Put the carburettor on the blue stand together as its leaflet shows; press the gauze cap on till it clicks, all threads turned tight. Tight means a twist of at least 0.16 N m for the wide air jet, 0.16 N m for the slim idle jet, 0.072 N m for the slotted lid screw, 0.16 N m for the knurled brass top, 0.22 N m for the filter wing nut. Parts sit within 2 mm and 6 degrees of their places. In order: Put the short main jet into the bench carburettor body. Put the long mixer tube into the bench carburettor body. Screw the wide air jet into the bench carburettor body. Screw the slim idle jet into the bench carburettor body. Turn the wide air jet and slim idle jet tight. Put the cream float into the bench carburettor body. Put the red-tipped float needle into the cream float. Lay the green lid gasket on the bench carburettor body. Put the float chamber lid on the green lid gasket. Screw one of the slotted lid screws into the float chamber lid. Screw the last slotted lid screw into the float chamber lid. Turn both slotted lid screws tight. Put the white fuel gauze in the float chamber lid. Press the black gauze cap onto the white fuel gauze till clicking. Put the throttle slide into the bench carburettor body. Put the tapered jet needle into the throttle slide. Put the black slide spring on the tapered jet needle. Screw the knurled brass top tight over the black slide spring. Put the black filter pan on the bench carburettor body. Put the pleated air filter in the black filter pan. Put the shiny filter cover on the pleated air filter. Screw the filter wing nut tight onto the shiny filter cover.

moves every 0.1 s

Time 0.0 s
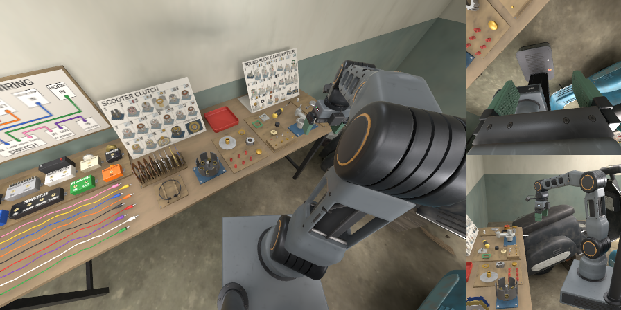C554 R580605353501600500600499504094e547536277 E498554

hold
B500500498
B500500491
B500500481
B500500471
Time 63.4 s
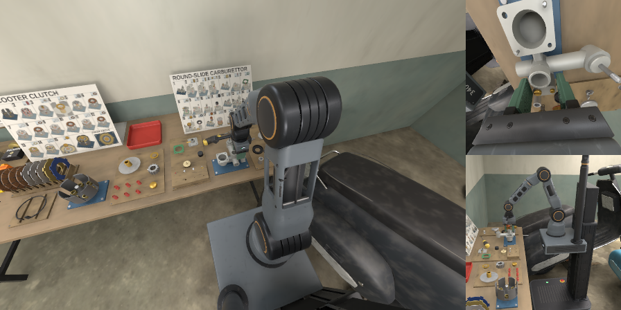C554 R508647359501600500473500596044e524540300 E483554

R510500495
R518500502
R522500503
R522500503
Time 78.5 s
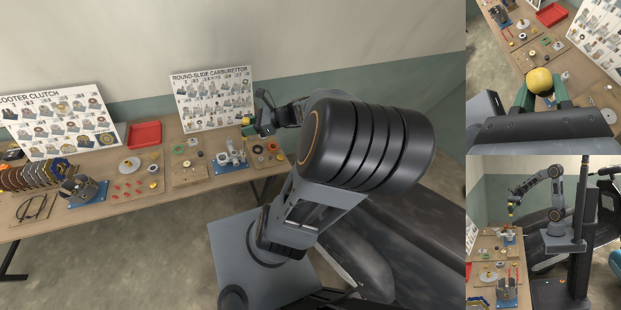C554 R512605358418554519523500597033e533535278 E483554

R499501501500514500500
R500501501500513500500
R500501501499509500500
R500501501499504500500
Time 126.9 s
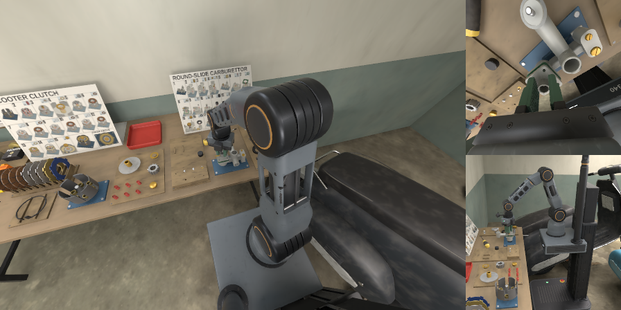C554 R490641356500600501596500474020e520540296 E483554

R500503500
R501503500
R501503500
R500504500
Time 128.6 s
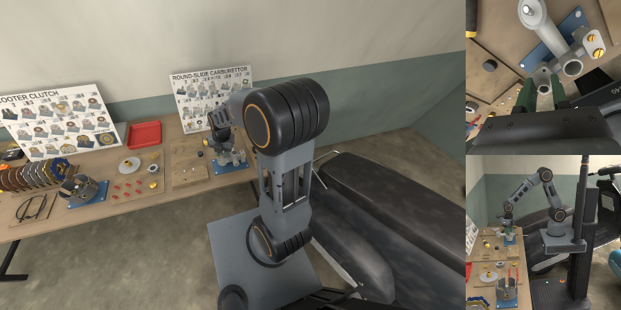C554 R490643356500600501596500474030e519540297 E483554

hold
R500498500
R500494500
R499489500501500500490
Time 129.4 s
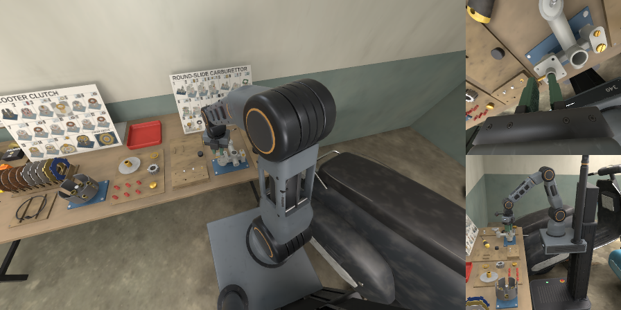C554 R484637355500600502599500488020e520539294 E483554

R460504490500471500500
R456511489499468500500
R459515490500467500500
R463516491500467500500
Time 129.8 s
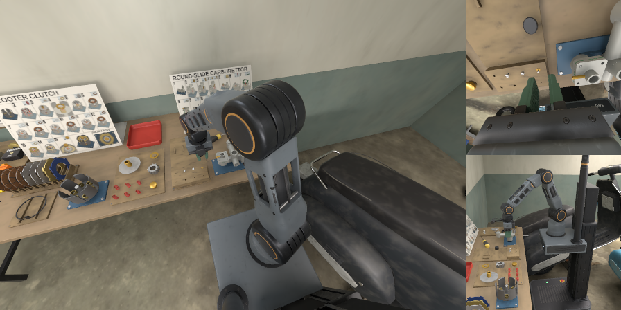C554 R467641351500600501594499535020e512542297 E483554

R463517491500468500500
R466518492500472500500
R477518494500482501500
R489516497500492501500
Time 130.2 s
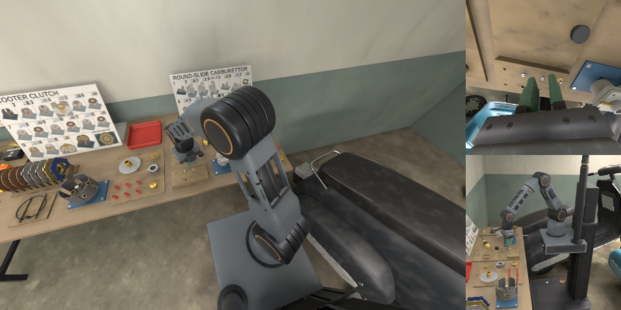C554 R455649348500600501577499564020e503546300 E483554

R496512499
R499507500
R501503500500500500500
hold
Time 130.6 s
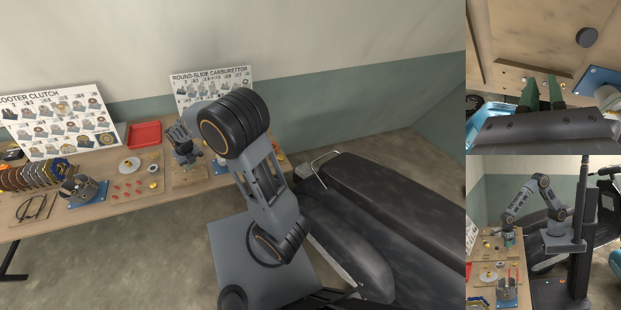C554 R454651348500600501576499565020e501548302 E483554

hold
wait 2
R500502500
R500505500
R500508500
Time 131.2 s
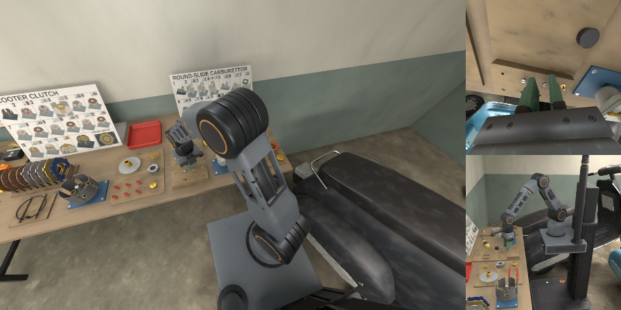C554 R454653348500600501576499565020e501548302 E483554

R500510500
R500509499499500500500
R500506499
hold
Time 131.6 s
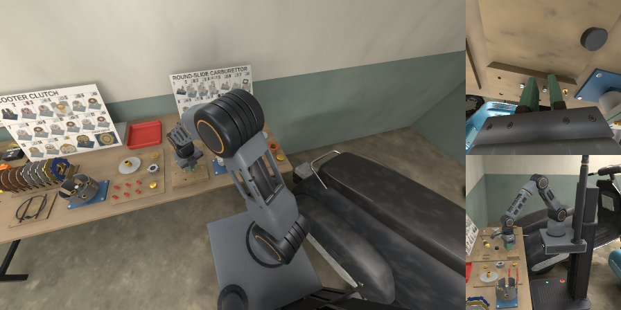C554 R454656347500600500576500565020e499549304 E483554

hold
R500500501500500500480
hold
R500500500
hold
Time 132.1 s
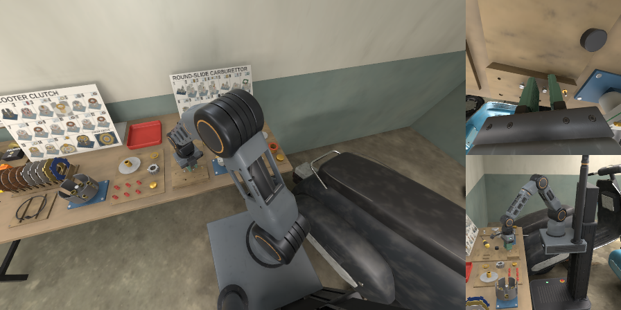C554 R454656347500600500576500565020e499549304 E483554

hold
hold
hold
hold
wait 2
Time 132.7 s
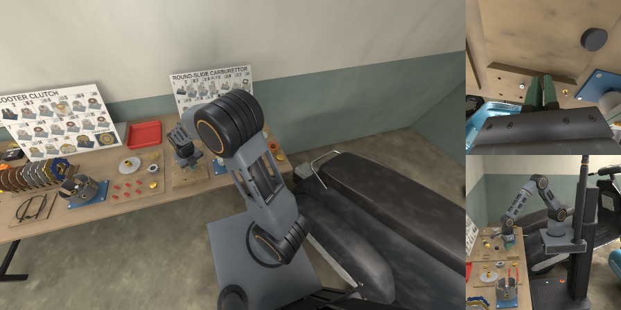C554 R454656347500600500576500565008e499549304 E483554

R500494500
R500489500
R502485501
R506484503501503500500
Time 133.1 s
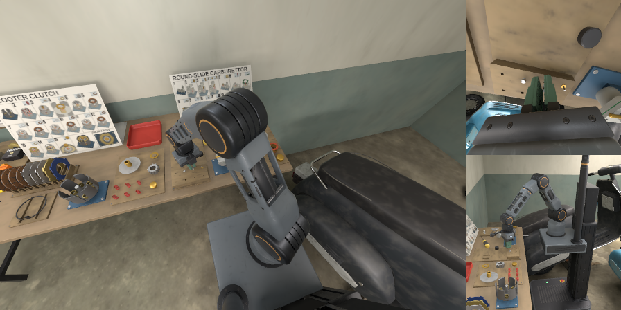C554 R454652348500600500576500565008e501548302 E483554

R516479507501512500500
R527475511500522500500
R537473515499531500500
R542473517499535500500
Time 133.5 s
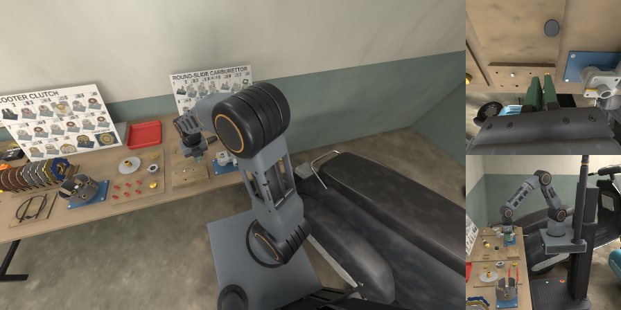C554 R465642352500600501592500540008e509543299 E483554

R544475518500536500500
R544479518500536499500
R543487519500536499500
R541496518500534500500
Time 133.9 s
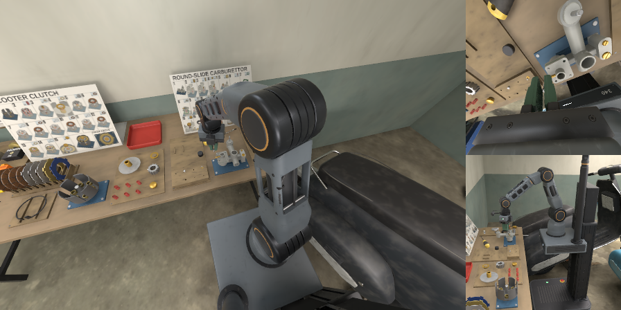C554 R483633360500600501599500487008e519540296 E483554

R533508514500527500500
R522518509500518499500
R511518504500509499500
R503511501
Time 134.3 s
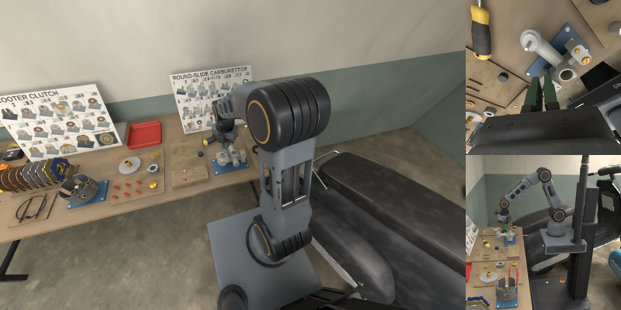C554 R494639364500600500591500459008e521541299 E483554

R500504500
hold
R500500500
hold
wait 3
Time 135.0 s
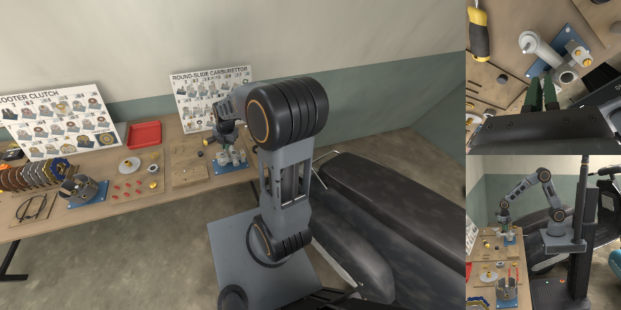C554 R494640364500600501591500459008e520541300 E483554

R500501500500500501500
R501503500499500502500
R501504500498500502500
R501504500499500502500
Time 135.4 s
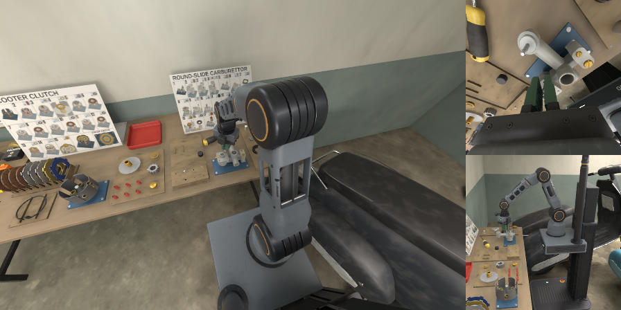C554 R494641364497600499591502459008e520541301 E483554

R500504500
R500503500
R500503500
R500504500
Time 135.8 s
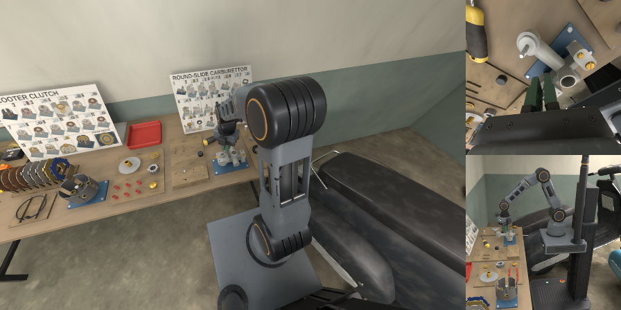C554 R494642364497600499591503459008e520541301 E483554

R500504500
R500504500
R500505500
R500505500
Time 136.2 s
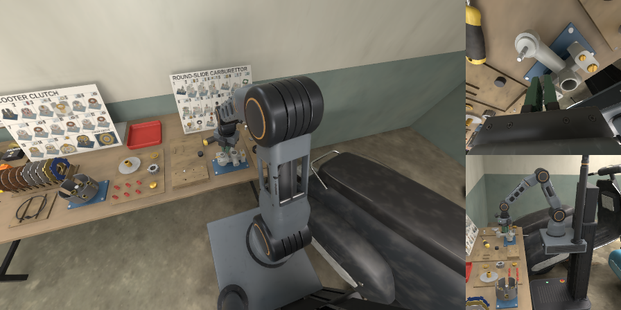C554 R494644364497600499591503459008e520542302 E483554

R500503500
R500500500
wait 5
R501500500500500500510
hold
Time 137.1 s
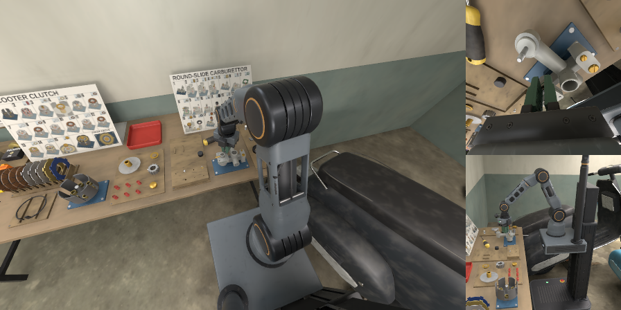C554 R494645364497600499591503459008e520542303 E483554

hold
hold
hold
R500496500
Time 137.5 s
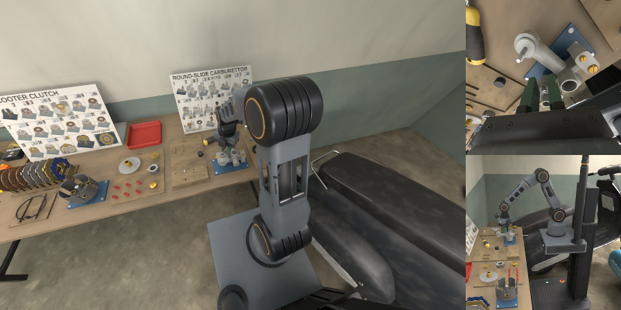C554 R494645364497600499591503459018e520542303 E483554

R500491500
R499487500500499499500
R497485499501497497503
R486485494502488497500
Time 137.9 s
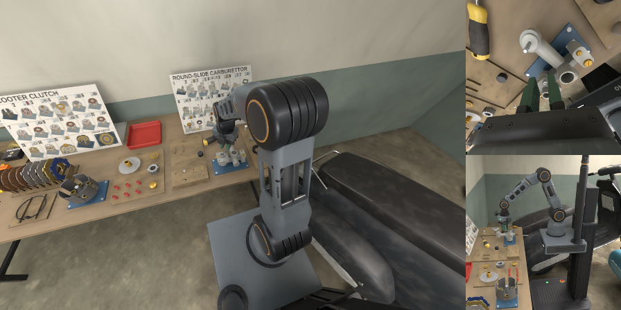C554 R493639363499600500593501463018e520541300 E483554

R471487488501476499500
R462494485500468500500
R458501484500465500500
R457508483500463500500
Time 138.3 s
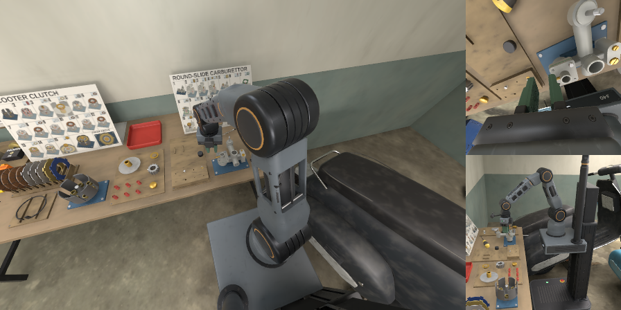C554 R476637357500600501600500509021e516541297 E483554

R456512483500462500500
R455513483500462500500
R455514482500462500500
R456514482500463501500
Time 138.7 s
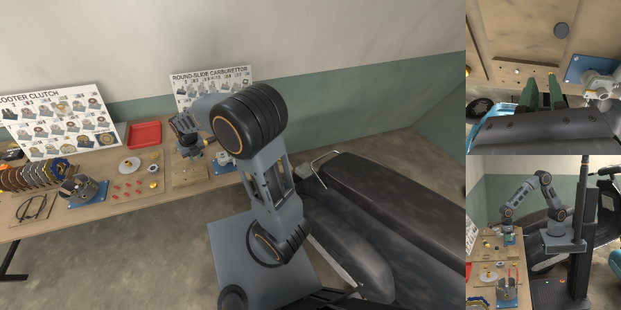C554 R457643349500600501579499562021e507544299 E483554

R456514483499463501500
R465514486499471500500
R476516490500480500500
R488515495500490501500
